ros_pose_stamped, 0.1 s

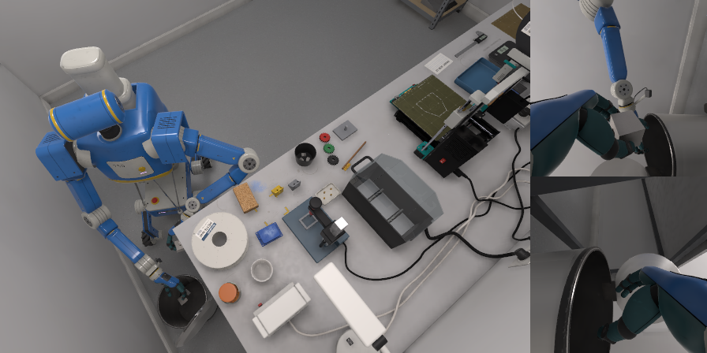R 647 59 376, 71 3 -70, 25 92 30, 68, tips 15 5 125, 21 89 126, 4 88 126. L 436 124 510, 72 -3 -70, -22 94 -26, 38, tips 15 -19 124, 20 -70 125, 4 -73 125. Base. Camera 756 529 1897, -40 3 -92, 15 99 -3
right_pose: {position: {x: 0.6474, y: 0.0590, z: 0.3760}, orientation: {x: 0.173, y: 0.906, z: 0.091, w: 0.376}}
right_gripper: {position: 0.0683}
right_thumb: {thumb_x: 0.0152, thumb_y: 0.0051, thumb_z: 0.1247}
right_index: {index_x: 0.0211, index_y: 0.0887, index_z: 0.1257}
right_middle: {middle_x: 0.0044, middle_y: 0.0881, middle_z: 0.1256}
left_pose: {position: {x: 0.4356, y: 0.1240, z: 0.5097}, orientation: {x: -0.152, y: 0.909, z: -0.079, w: 0.380}}
left_gripper: {position: 0.0378}
left_thumb: {thumb_x: 0.0149, thumb_y: -0.0186, thumb_z: 0.1245}
left_index: {index_x: 0.0204, index_y: -0.0698, index_z: 0.1253}
left_middle: {middle_x: 0.0042, middle_y: -0.0730, middle_z: 0.1251}
base: {forward: 0.0000, left: 0.0000, turn_left: 0.000}

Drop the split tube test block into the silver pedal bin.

right_pose: {position: {x: 0.6237, y: 0.0394, z: 0.4015}, orientation: {x: 0.185, y: 0.902, z: 0.086, w: 0.381}}
right_gripper: {position: 0.0802}
right_thumb: {thumb_x: 0.0152, thumb_y: -0.0012, thumb_z: 0.1246}
right_index: {index_x: 0.0210, index_y: 0.0945, index_z: 0.1256}
right_middle: {middle_x: 0.0036, middle_y: 0.0941, middle_z: 0.1255}
left_pose: {position: {x: 0.4355, y: 0.1240, z: 0.5100}, orientation: {x: -0.152, y: 0.909, z: -0.079, w: 0.380}}
left_gripper: {position: 0.0232}
left_thumb: {thumb_x: 0.0155, thumb_y: -0.0367, thumb_z: 0.1212}
left_index: {index_x: 0.0201, index_y: -0.0606, index_z: 0.1235}
left_middle: {middle_x: 0.0046, middle_y: -0.0670, middle_z: 0.1233}
base: {forward: 0.0000, left: 0.0001, turn_left: 0.000}
